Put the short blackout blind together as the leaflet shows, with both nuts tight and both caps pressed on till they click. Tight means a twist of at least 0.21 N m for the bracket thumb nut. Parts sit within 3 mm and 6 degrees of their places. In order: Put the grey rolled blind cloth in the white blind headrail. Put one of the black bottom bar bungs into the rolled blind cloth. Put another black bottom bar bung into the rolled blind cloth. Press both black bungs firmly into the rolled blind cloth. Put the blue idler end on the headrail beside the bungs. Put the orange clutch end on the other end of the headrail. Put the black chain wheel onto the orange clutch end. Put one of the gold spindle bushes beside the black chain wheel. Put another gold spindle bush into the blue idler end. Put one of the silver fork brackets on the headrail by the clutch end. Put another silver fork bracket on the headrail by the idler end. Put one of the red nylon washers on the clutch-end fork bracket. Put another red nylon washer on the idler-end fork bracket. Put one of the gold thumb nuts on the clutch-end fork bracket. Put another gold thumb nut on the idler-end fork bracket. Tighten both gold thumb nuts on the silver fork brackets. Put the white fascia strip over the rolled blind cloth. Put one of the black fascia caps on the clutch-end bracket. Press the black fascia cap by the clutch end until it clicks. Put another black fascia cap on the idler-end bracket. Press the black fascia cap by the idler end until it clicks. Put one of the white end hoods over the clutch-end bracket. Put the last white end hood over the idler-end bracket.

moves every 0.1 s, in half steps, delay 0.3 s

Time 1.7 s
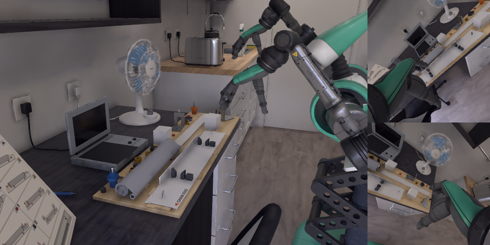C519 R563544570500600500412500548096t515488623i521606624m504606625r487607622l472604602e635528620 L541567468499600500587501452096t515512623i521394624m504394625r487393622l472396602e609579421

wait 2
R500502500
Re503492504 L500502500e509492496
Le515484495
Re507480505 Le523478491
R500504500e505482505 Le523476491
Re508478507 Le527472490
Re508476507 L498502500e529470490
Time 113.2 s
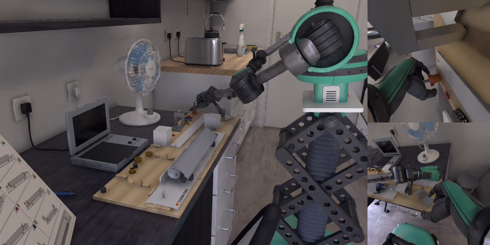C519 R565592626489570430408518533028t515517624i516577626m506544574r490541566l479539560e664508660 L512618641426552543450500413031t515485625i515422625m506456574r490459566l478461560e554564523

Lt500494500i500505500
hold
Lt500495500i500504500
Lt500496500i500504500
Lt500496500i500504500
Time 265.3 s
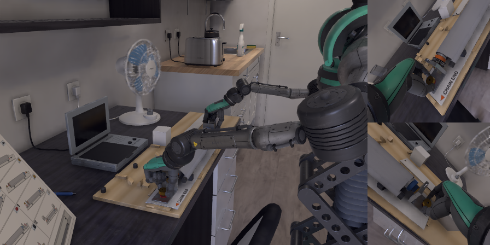C519 R527618561490599501403490521010t515530624i515566625m507545563r490543556l478542551e640581564 L484618440495600507559509420010t515470624i515434625m507456564r490458557l478459552e556542362

R500498500502592500500 L501496506504598499500e450534572
R500498500502580502500 L501494506504584499500
R500496500502542502500 L503494505504546499500
R500496500
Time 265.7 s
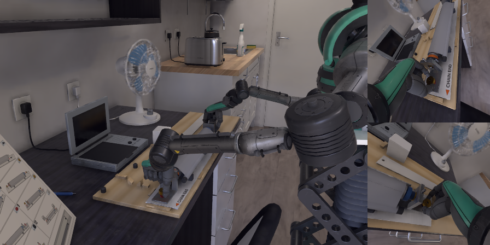C519 R527618562492600505421491561010t515530624i516566625m507545563r490543556l478542551e634588551 L483618439499600509519509402011t515470624i515434625m507455563r490458556l478458551e552547368

Lt500483495i502512497r499499499
L505496505
Rt504515496
Rt503511497i501489497 Lt500488497i501509498
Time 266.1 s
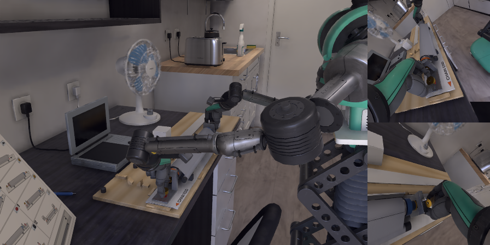C519 R527618561495600508448490585010t514530624i516566625m507545563r490543556l478542551e627591542 L483618440503599511481511403011t516471624i515435625m507455563r490458556l478458551e545550377

R502498500500494500500t501503499i500497499 L503496505500494500500t500497499i500503499
R502498500500480500500t500499500i500501500 L503496504498480498500t500501500i500499500
R502498502500444500500t500499500i500501500 L504498501496442499500t500501500i500498500
R502498502500414498500t500498500i500501500 L504502499496412499500i500497500
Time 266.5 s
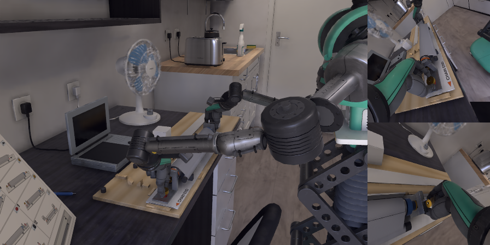C519 R527618561495599509448490585011t514529624i516566625m507545563r490543556l478542551e627591542 L483618440503599511481511403011t515471624i515435625m507455563r489457556l478458551e545551377

R504498501500416500500t500498500i500502500 L506500499498414500500t501501500i500497500
R503500504498432500500t499497500i500503500 L504498501500430502500t501503500i500496500
R500502502498442500500m500500501 L502500502498440502500
R500502502498444500500t500497500m500499505r500500503l500499501 L500502500498442500500t500503500m500501504r500501502l500501501
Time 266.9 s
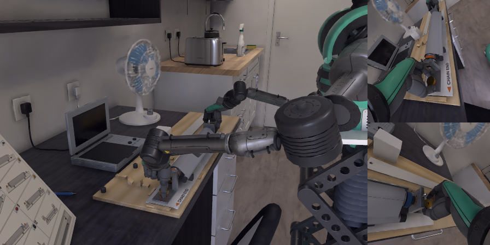C519 R527618561493600507422490562014t515527624i516567625m507545563r490543556l478542551e634588550 L483618440500600509516509402015t515474625i515433625m507455563r489457556l478458551e551547369

R500500502498446500500m500498507r500499504l501498505 L500500500500444500500m500501506r501502506l500500503
R502500502498446498500m499499507r500498507l501499504 L502500500500444500500m499500506r500501505l500501504e515510493
R502502502498446498500m499500506l501499506 L500500500498444502500m499500506r500501503l501503504e520530498
R501500504498442500500r500500503 L500500500498440502500m500500505r500500502l501502505e520546506
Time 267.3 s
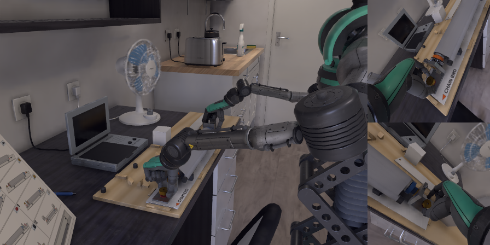C519 R527618562490599503403490522018t514524624i516570625m507544565r490543557l478542551e640582562 L484618440495600508558509419020t516477625i515429625m507456564r489457556l478459551e556542362

R501502504500428498500r500500502l500499504 L498500500498424500500m500501504r500500502
R501502506500412498500i499500500r500500502l500500502 L500500500498406500500m500500502r500500502
R499500506498400498500m500500501 L498498500496392503500m500500501r500500502
R497498505496392499500r500499501 L498500500496388503500r500500502l501500501
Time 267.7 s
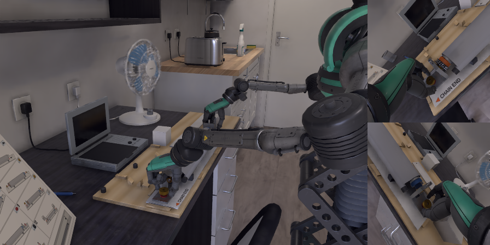C519 R527618562490600498402490483019t514523624i516571625m506543573r490541563l479540557e639574572 L484618441492600505584509447020t516478625i515429625m506456572r490459562l478461557e559546362

R496496501496418501500r500499501 L500500502498416500500m500500501r500500502
R498496498496460501500 L502500502498460500500
Lr500501501
R504498497
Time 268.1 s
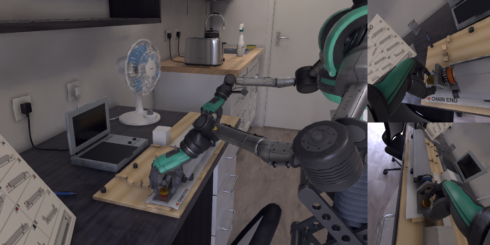C519 R527619562494600493434491426019t514523624i515571625m506543574r490541565l478539559e626568576 L484618441491600499598509515020t515478625i515429625m506457573r490459564l479461559e559562372

hold
hold
Ri500501500
R500502500
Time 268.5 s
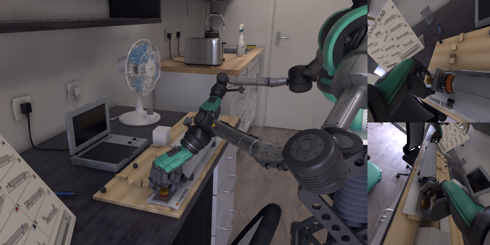C519 R527618562495599490448489415019t514523624i515571625m506543574r490540566l478539559e621567576 L484618441491600497594510532020t515478625i515429625m506457574r490460566l479461560e558566377

L500500500
hold
hold
hold
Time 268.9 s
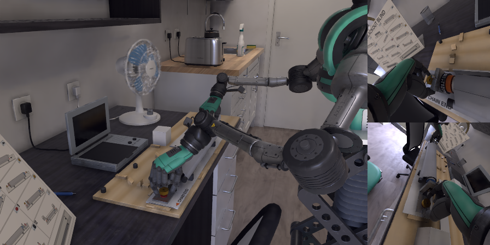C519 R527618562495599490448489415019t514523624i515571625m506543574r490540566l478539559e621567576 L484618441491600497594510532020t515478625i515429625m506457574r490460566l479461560e558566377

hold
Rt501505500i500495500 Lt500494500i500504500
hold
Ri500495500 Li500504500
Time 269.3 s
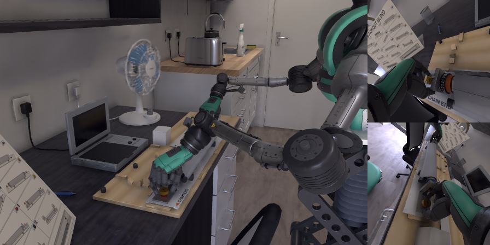C519 R527618562495599490448489415019t514523624i515571625m506543574r490540566l478539559e621568576 L484618441491600497594510532020t515478625i515429625m506457574r490460566l479461560e558566377

Rt500504500i500495500 Lt500495500i499500500
Rt500499500i500495500 Lt500499500i500501500
Rt500501500i500498500 Lt500493498i501507498m500500499r500500499l500500499
Rt501507498i501493498m500500499r500500499l501500499 Lt501488496i502514496m500500497r500500497l500500497
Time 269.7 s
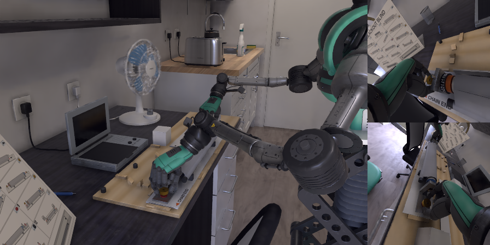C519 R527618562495599490448489415013t515527624i515567626m506543574r490540566l478539559e621568576 L484618441491600497594510532014t516472625i515431626m506457574r490460566l479461560e558566377

Rt501513497i502487496m500500497r500500497l501500497 Lt501485495i502516495
Rt501516496i502485495 Li502515496m500500497r500500497l501500497
Rm500500497r500500497 Lm500500497r500500497l501499497
R502500500502524500500t502516496i502484495m500500497r500500497l500500498 L500498500500524500500m500500497
R502500500502568500500m500500497l501500498 L498500498500570500500t501488497i502512497m500500497r500500497l500500498
R504500497502600502500m500500497r500500497l501501498e592518499 L497498496502602498500t500490498i501510498m500500497r500499497l500500498
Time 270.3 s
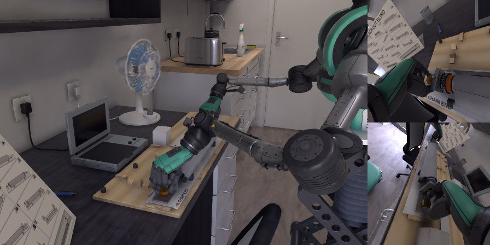C519 R527618562495599490448489415011t515528624i515564625m506543571r490540563l479539557e621568576 L484618441491600497594510532011t516471624i515433625m507457571r490460562l479461556e558566377

R503500495500606502500m500500497r500500497l500501498e583534476 L499498496502612498500t500488497i501510498m500500497l500500498
R501500496500598502500 L500500498504604499500t499486496i501513497m500500497r500499498l500499498e496416452
R499498496500582502500m500500497r500501498l500500498 L498500498504584499500t499486496i502514496m500500497
R499498496500566502500 L498498498504566499500m500499498r500499499l500499499
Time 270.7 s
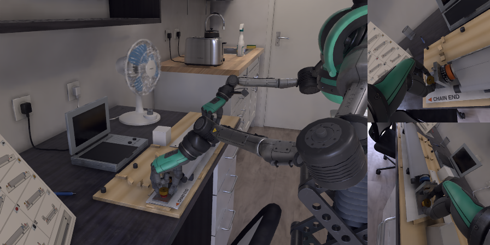C519 R527619562492600495414491450010t514529624i515565625m506543568r490540560l479540554e631569576 L484618441492600501598508482011t517471624i515434625m507457567r490460559l479460553e560558368

R499498496500558502500m500501498r500501498l500501498 L498498498504560499500l500499499
R497498496502558502500 L498498498504560499500
R497498496502560502500 L498498500504562499500m500499499r499499499
R499498496500562500500m500501499r499502499 L498498500504564499500
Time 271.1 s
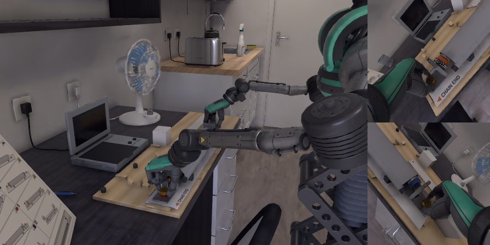C519 R527619562490600499401490503010t514529624i515565625m506543564r490541558l479540552e640576569 L484618440494600506573509432010t517470624i515434625m507456563r490459557l478459552e558545362

R497498496500562500500 L498496502504564499500
R497498496502572500500 L498498502502576500500
R497498496502594500500 L498498502502596500500
R497498496502586500500 L500496502504588499500e448524574
